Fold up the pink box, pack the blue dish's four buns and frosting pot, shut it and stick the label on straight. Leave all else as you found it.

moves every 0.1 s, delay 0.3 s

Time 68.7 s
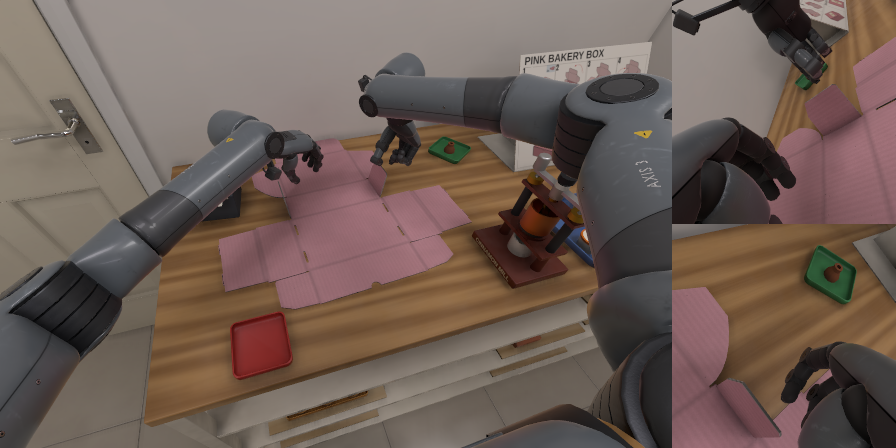C548 R531615405466591477575541551027t517516607i527576609m506543575r487540567e570542323 L481612397509596525425524438037t517480624i526427625m506427624r485426621e423576289 E483547

hold
R501500497500500499500 L500500496
R508501484501499498500 L497500479499503499500
R515502470503499496500e533485484 L494501461499506497500
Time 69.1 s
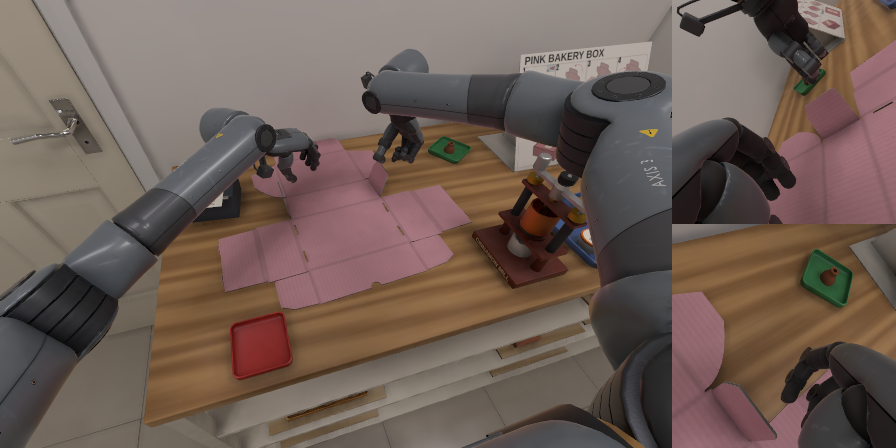C548 R531614406466591477575541552027t517516607i527576609m506543575r487540567e570542323 L480611397511596525424524439037t517480624i526427625m506427624r485426621e422577289 E483547

R518502461504499495500 L493500451499507495500
R517502459503499496500 L493500448499507495500
R517503461503499496500 L493501450499507496500
R518505462503499495500 L493503451498507496500
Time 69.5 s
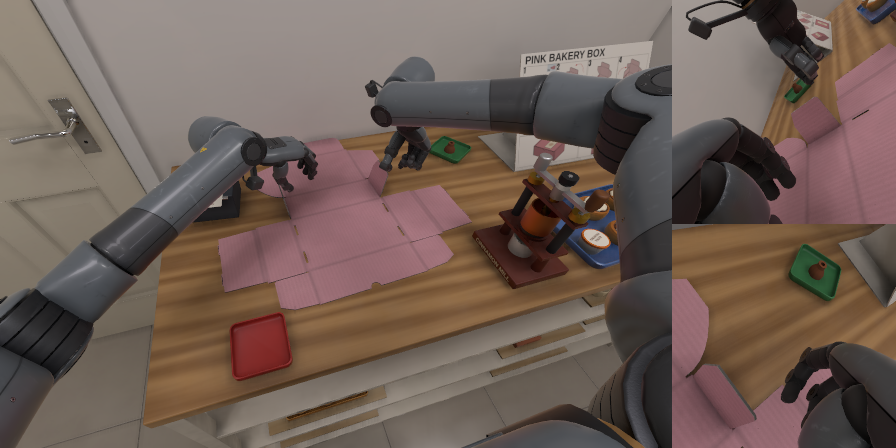C548 R535615397470593480576536554027t517516607i527576609m506543575r487540567e577539319 L479612386515596523422526443037t517480624i526427625m506427624r485426621e415581284 E483547

R518505462502499495500 L494502451498508495500
R518505462502499495500 L494503450499508495500
R520508463503499495500 L494506450499506495500e477509462
R522514464504499495500 L494512451500505494500
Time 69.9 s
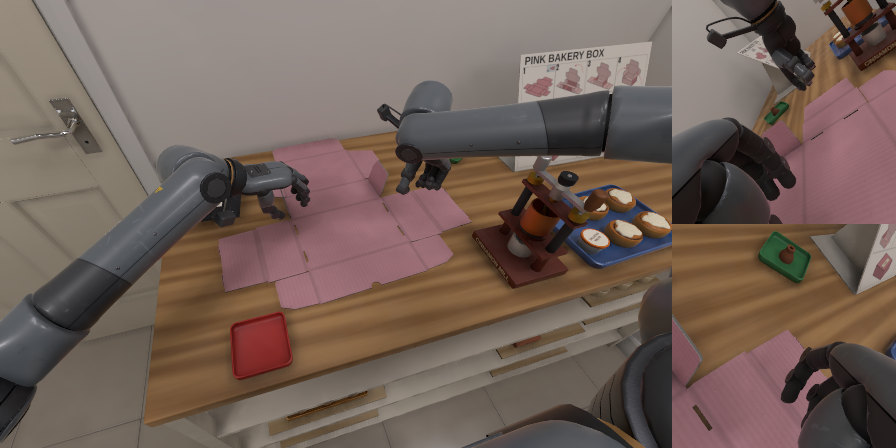C548 R543617381477596484578528556027t517516607i527576609m506543575r487540567e591535309 L475612365523595520419530450037t517480624i526427625m506427624r485426621e401590270 E483547

R524522468504499495500 L495519456502504493500
R525529473504500494500 L497526461503503492500
R521531480503500495500 L499529470502501493500
R514530486502500497500e503506498 L500529480502500495500
